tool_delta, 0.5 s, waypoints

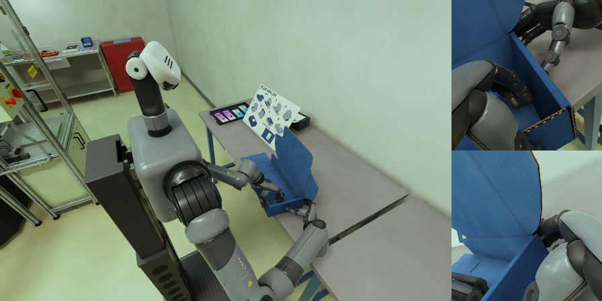R 280 802 567, -50 35 79, 84 -4 54, 86, tips 14 -4 123, 28 100 124, 6 98 124, -17 94 121. L 174 820 580, 3 96 -28, -98 -2 -19, 60, tips 15 -6 123, 27 -81 124, 6 -85 125, -16 -85 121. Base. Camera 1737, -3 64 77, 100 5 0

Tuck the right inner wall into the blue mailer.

R503497514499501500486t503501501i500497501m500499500r500498500 L519501507496501504486t501489501i501491501m500500500r500500500 B500500500
